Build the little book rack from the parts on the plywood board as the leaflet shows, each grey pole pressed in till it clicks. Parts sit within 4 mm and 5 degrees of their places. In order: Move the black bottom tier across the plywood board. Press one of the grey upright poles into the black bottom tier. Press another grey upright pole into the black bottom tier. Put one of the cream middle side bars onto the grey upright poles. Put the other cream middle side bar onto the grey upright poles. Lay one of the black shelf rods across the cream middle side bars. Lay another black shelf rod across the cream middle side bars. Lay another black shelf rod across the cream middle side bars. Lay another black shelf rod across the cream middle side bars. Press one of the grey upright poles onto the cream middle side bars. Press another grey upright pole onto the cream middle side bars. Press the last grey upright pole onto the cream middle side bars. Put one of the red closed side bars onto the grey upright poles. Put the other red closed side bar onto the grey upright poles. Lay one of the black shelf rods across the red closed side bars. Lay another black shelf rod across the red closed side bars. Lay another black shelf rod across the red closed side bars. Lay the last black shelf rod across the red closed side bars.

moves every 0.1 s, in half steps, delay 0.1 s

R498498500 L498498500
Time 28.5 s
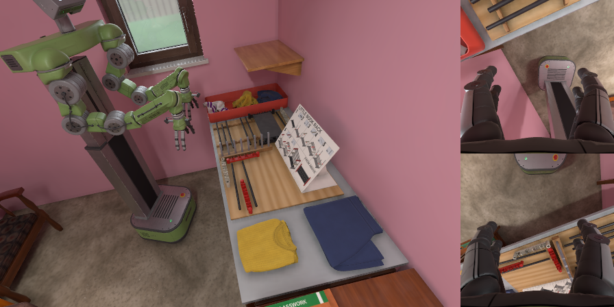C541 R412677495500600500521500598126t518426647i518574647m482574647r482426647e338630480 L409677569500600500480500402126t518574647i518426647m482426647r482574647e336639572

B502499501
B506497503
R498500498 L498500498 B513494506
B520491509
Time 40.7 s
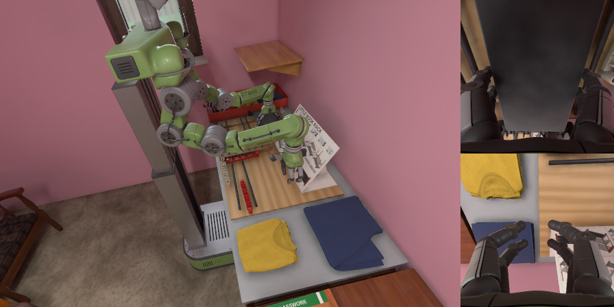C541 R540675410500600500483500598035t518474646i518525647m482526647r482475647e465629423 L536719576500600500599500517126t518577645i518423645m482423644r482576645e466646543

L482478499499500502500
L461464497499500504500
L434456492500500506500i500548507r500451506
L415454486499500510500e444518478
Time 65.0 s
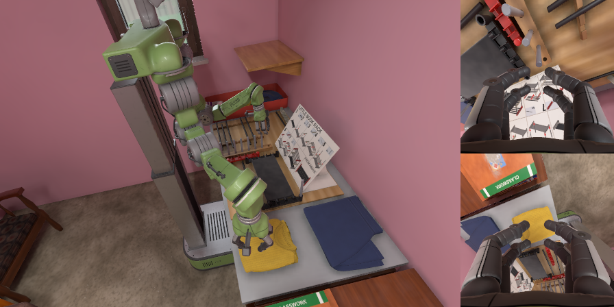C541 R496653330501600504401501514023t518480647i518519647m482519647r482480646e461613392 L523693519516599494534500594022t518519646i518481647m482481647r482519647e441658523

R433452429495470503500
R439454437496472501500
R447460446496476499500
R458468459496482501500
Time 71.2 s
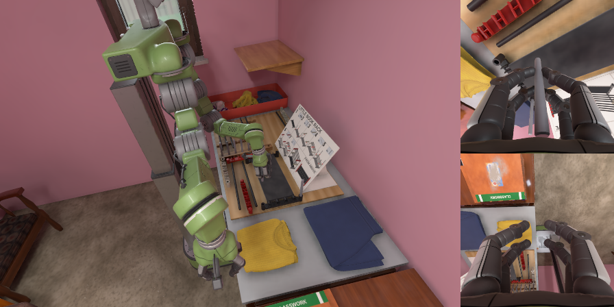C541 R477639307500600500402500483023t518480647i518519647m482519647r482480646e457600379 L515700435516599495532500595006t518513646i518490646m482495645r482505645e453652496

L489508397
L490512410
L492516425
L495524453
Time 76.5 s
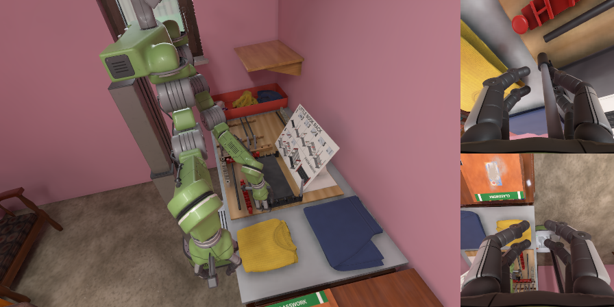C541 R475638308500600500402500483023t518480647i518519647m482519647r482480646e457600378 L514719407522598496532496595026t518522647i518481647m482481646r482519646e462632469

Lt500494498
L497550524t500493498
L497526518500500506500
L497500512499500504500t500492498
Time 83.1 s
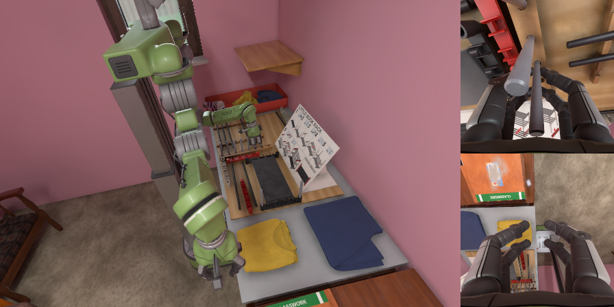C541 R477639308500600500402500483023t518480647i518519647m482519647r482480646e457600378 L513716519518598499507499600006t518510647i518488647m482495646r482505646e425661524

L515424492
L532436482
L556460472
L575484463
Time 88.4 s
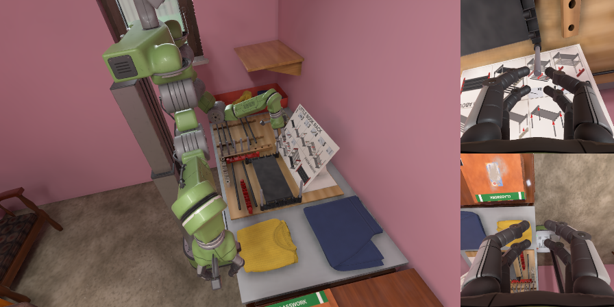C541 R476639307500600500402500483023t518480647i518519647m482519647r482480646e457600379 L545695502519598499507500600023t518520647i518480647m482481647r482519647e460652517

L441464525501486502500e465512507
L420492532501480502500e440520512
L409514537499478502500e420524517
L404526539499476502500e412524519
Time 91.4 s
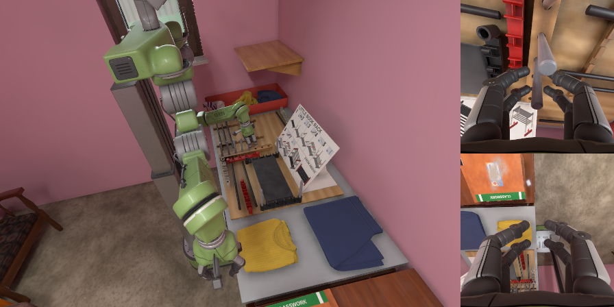C541 R477639308500600500402500483023t518480647i518519647m482519647r482480646e457600378 L502715519516599506469500595023t518520647i518480647m482481647r482519647e416661525

L499520502
hold
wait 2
Lt500495500i500505500m500505500r500495500
hold
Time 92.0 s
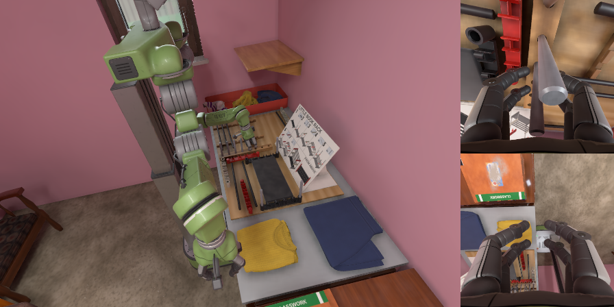C541 R476639308500600500402500483023t518480647i518519647m482519647r482480646e457600378 L502719519516598506469500595023t518520647i518480647m482481647r482519647e415661525

Lt500495500i500505500m500506500r500495500
Lt500495500i500506500m500506500r500495500
Lt500495500i500505500m500506500r500495500
Lt500495500i500506500m500506500r500495500
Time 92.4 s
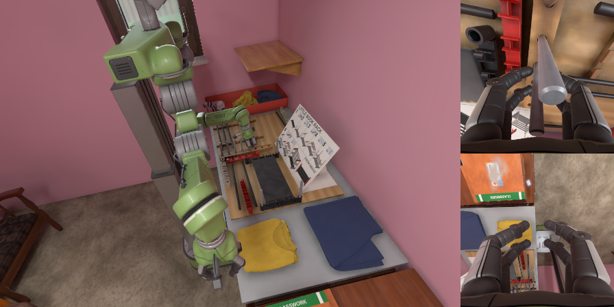C541 R476639308500600500402500483023t518480647i518519647m482519647r482480646e457600378 L502719519517598506469500595011t518513647i518486647m482487647r482514647e415661525

Lt500500499i500501500m500506500r500495500
Li500501499m500505500r500495500
Lt500498499i500504498m500501499
Lt500492497i500511496m500507496r500493496
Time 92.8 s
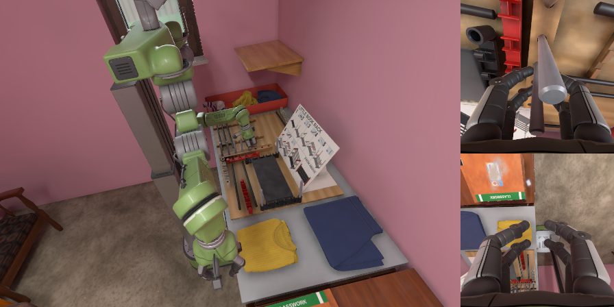C541 R476639308500600500402500483023t518480647i518519647m482519647r482480646e457600378 L502719519516598506469500595010t518513647i518487648m482494647r482508647e415661525

Lt500486495i500517493m500515492r500486492
Lt500484493i500522490m500520490r500482490
L498486501
L498466501
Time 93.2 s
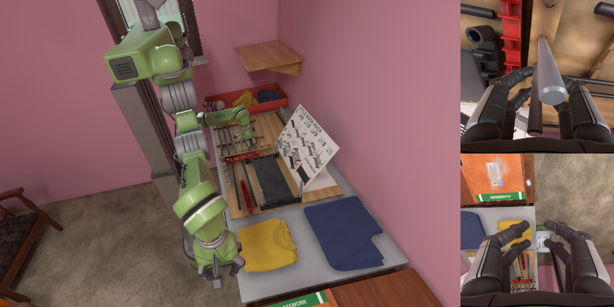C541 R477639308500600500402500483023t518480647i518519647m482519647r482480646e457600378 L502719519516598506469500595006t518511646i518488647m482495646r482506646e415661525

L501442498
L502422492m500518490
L507424477
L514446452
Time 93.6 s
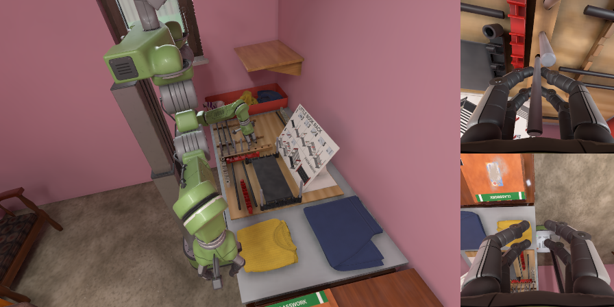C541 R476639308500600500402500483023t518480647i518519647m482519647r482480646e457600378 L502708518517598506469500595006t518511646i518488647m482496646r482506646e417661525

L513472433
L503494424
L485508427
L463516440
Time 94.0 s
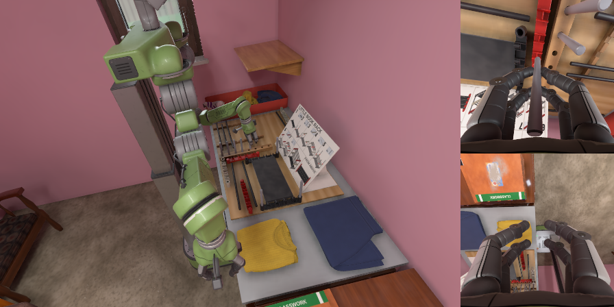C541 R477639308500600500402500483023t518480647i518519647m482519647r482480646e457600378 L504701506517598506469500595006t518511646i518488647m482496646r482506646e423661525

L458524459
L469532479
L484528491
L494514498
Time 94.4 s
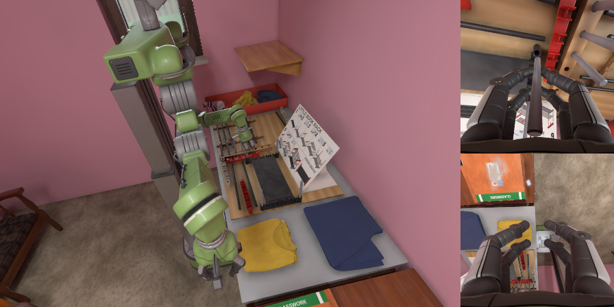C541 R476639307500600500402500483023t518480647i518519647m482519647r482480646e457600379 L498706496517598506468499595006t518511646i518488647m482496646r482506646e421661527

hold
hold
hold
L499506502498502499500
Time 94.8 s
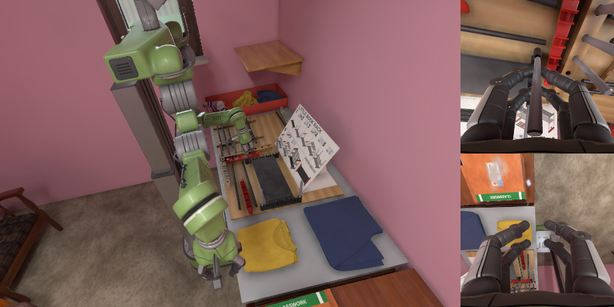C541 R477639308500600500402500483023t518480647i518519647m482519647r482480646e457600378 L497708495517598506469500595006t518511646i518488647m482496646r482506646e420661527

L499514504496502499500
L499518504
L499516504
L499516502
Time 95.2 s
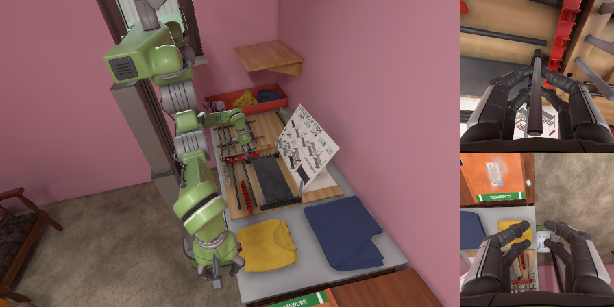C541 R476639308500600500402500483023t518480647i518519647m482519647r482480646e457600378 L497710496517598504469501595006t518511646i518488647m482496646r482506646e419661527

L499516502
L498510501
hold
L498500501
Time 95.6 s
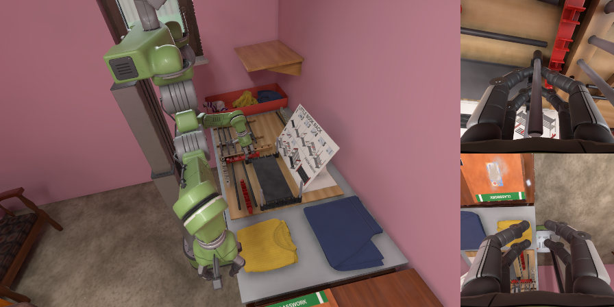C541 R477639307500600500402500483023t518480647i518519647m482519647r482480646e457600378 L498713496517598504469501595006t518511646i518488647m482496646r482506646e419662527

hold
Lt500489495i500517493m500513493r500487493
L499500502t500496499i500506498m500505498r500495498
L499502502t500501500i500499500m500499500r500501500
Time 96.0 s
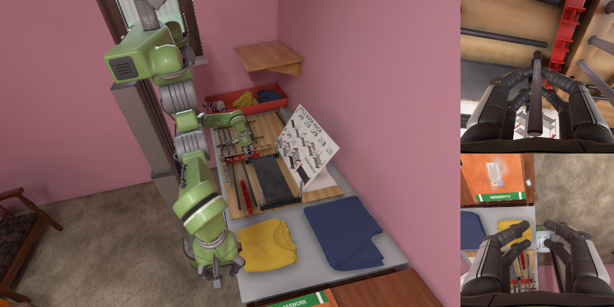C541 R476639308500600500402500483023t518480647i518519647m482519647r482480646e457600378 L497713496517598504469501595006t518511646i518488647m482495646r482506646e418662528

L499504502t500501500i500499500m500499500r500501500
L498506501t500502500i500498500m500498500r500502500
L499510502t500502500i500498500m500498500r500502500
L499514502t500506500i500495500m500493500r500507500
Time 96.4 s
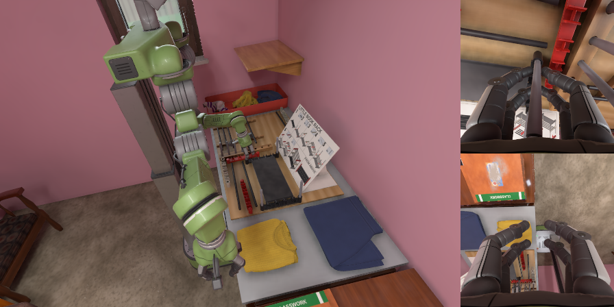C541 R476639307500600500402500483023t518480647i518519647m482519647r482480646e457600378 L497714496517598504469501595011t518513647i518486647m482493646r482509646e418662528

L499516502t500507499i500494499m500488500r500510500
L498516501t500504499i500496499
L498516501t500502500
L497522503
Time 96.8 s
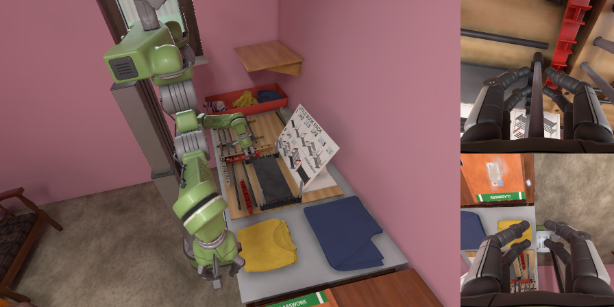C541 R476639307500600500402500483023t518480647i518519647m482519647r482480646e457600378 L498717495517598504470502595022t518519646i518481646m482483646r482518646e418662528

L497526503
L498532506
L498538506
L496544507
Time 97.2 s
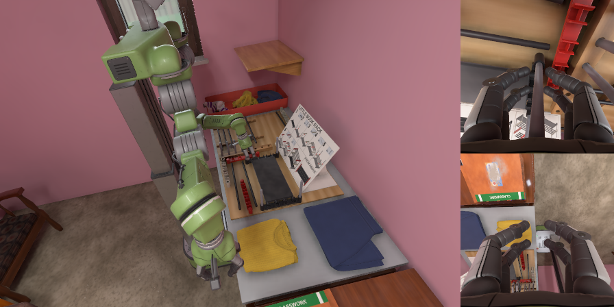C541 R476639307500600500402500483023t518480647i518519647m482519647r482480646e457600378 L498717495518598503470503595023t518520647i518481646m482481646r482519646e419662527

L496550507
L497556510
L506502502500500500500m500499500r500501500
hold
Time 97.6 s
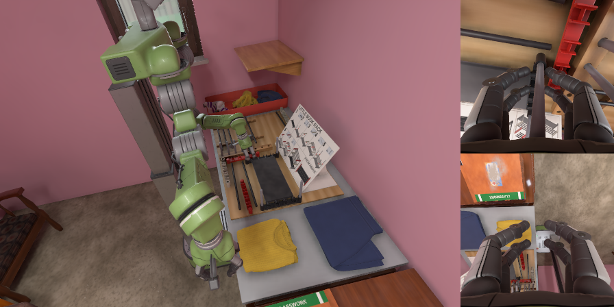C541 R475639307500600500402500483023t518480647i518519647m482519647r482480646e457600378 L498717495518598501470504595023t518520647i518481646m482481646r482519646e419662527

R507498504 L512506501501500498500
hold
hold
L499506502
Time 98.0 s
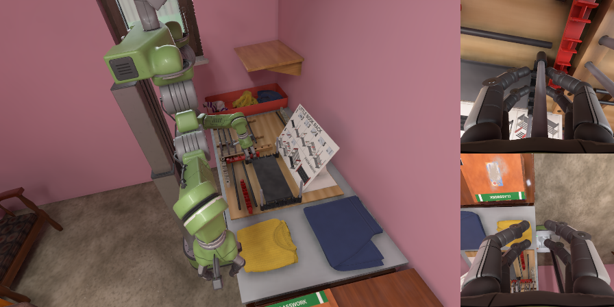C541 R476639308500600500402500483023t518480647i518519647m482519647r482480646e457600379 L499717494518598501470504595023t518520647i518481646m482480646r482520646e419662527

L499504502
L501502502
L501502502
L499500502
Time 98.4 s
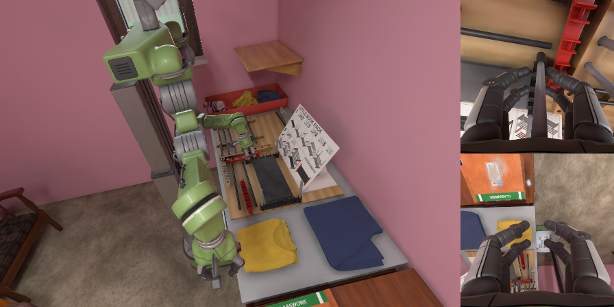C541 R476639308500600500402500483023t518480647i518519647m482519647r482480646e457600378 L498717494517598501470504595023t518520647i518481646m482480646r482520646e419662527

L497498503
L499494504t500503500i500497500m500497500r500503500
L498476506t500505500i500495500m500495500r500505500
L498452506t500504500m500496500
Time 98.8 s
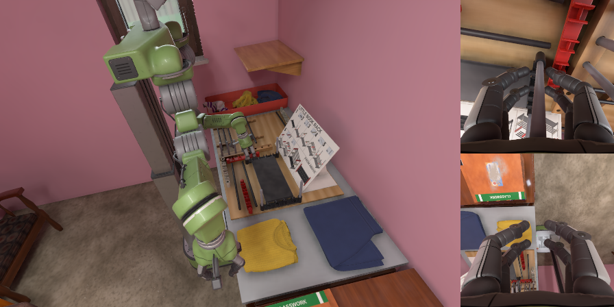C541 R476639308500600500402500483023t518480647i518519647m482519647r482480646e457600379 L498716495518598502470504595024t518520647i518480646m482480646r482520646e418662527

L498426506
L497408503500502500500
L488398497500510500500
L476404489499520502500
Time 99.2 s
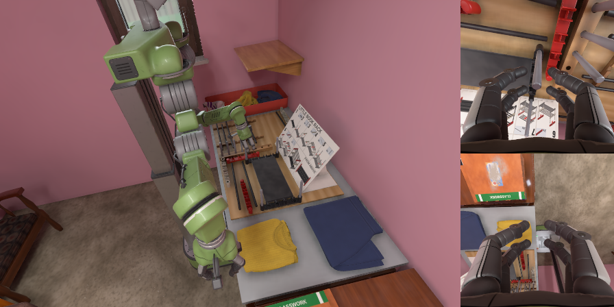C541 R476639308500600500402500483023t518480647i518519647m482519647r482480646e457600379 L498702496518598501470504595032t518524647i518476646m482476646r482524646e420661527

L466424482501528504500
L458450478501534504500
L455476477501538504500
L452492478501538504500
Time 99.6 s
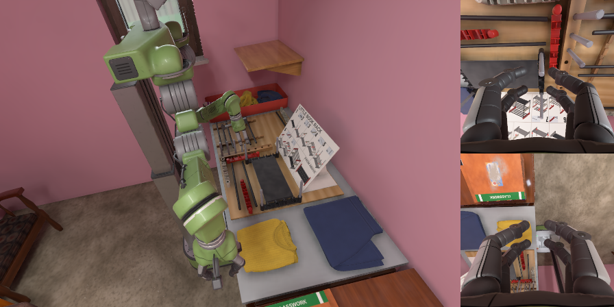C541 R476639308500600500402500483023t518480647i518519647m482519647r482480646e457600379 L491685491516599498491504600032t518524647i518476646m482476646r482525646e421658527

L454504479501538504500
L454512479500538506500
L454518479500538506500
L453522476501538504500
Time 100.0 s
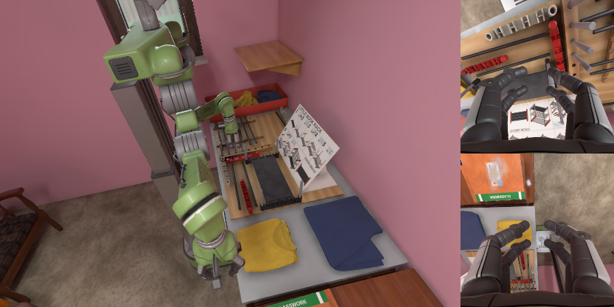C541 R476639308500600500402500483023t518480647i518519647m482519647r482480646e457600379 L481687486511599495519503598032t518524647i518476646m482476646r482525646e418657530

L455524477501538502500
L454526479503538503500
L460526480503538505500
L467524484501538504500
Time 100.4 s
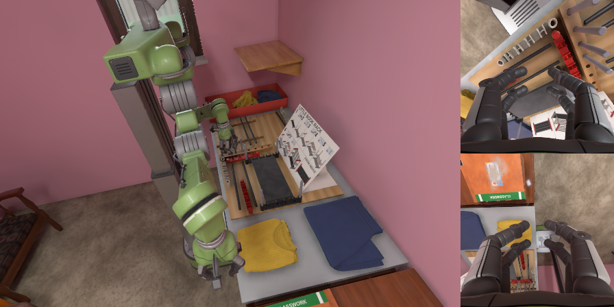C541 R476639308500600500402500483023t518480647i518519647m482519647r482480646e457600378 L472692481508600495545501589032t518524647i518476646m482476646r482525646e415657534

L476516489501536502500
L483512493501536502500
L487510494503538503500
L487512494503538503500
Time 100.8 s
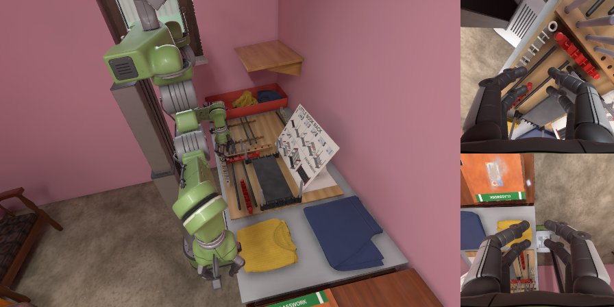C541 R476639308500600500402500483023t518480647i518519647m482519647r482480646e457600378 L467695479504600495567501574032t518524647i518476646m482476646r482525646e415657536

L487514494504538501500
L487518494502538501500
L487520494502538501500
L487524494503538503500
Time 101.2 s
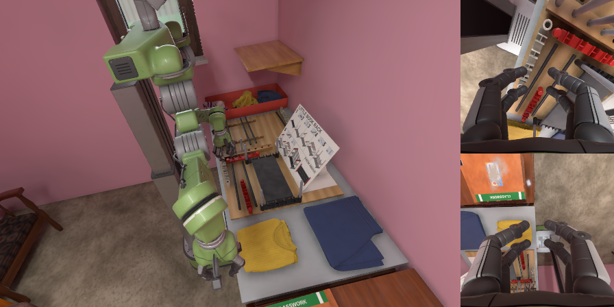C541 R476639308500600500402500483023t518480647i518519647m482519647r482480646e457600379 L465699477502600497585501553032t518524647i518476646m482476646r482525646e416657536

L487532496504536501500
L487540496502536501500
L488550497502532501500
L490558497502526501500
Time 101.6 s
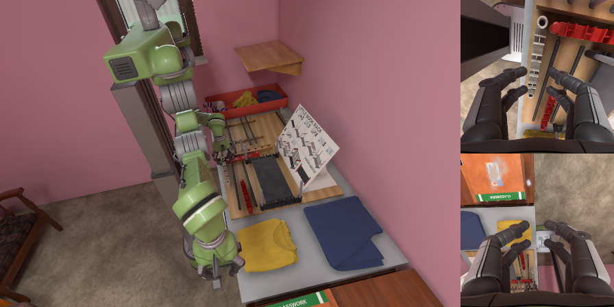C541 R476639308500600500402500483023t518480647i518519647m482519647r482480646e457600379 L462706476500600499596501528032t518524647i518476646m482476646r482525646e416657537

L492554498502516501500
L496544499500508500500
L498524501
L499508502
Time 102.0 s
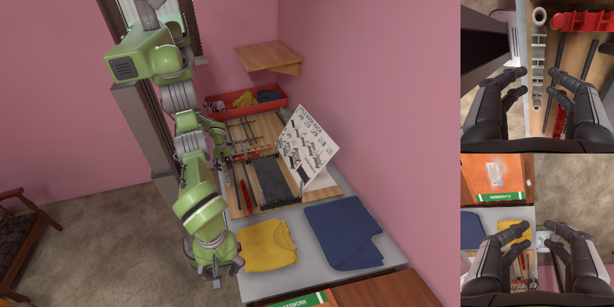C541 R476639308500600500402500483023t518480647i518519647m482519647r482480646e457600379 L461716475499600501598501518032t518524647i518476646m482476646r482525646e417659537

hold
hold
L499514502501500498500
L499530502
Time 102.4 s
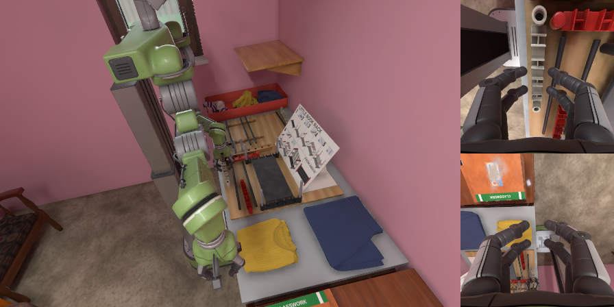C541 R476639308500600500402500483023t518480647i518519647m482519647r482480646e457600379 L461717475500600500598500518032t518524647i518476646m482476646r482525646e416659537

L499540502
L499542502498500499500
L499536502
L499526502
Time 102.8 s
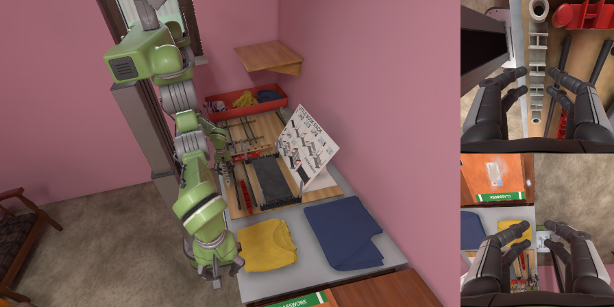C541 R476639308500600500402500483023t518480647i518519647m482519647r482480646e457600379 L461725475500600500598500518032t518524647i518476646m482476646r482525646e416659538

L499512502
hold
hold
L499500504t500497500i500502500m500502500r500498500
Lt500495500i500504500m500504500r500496500
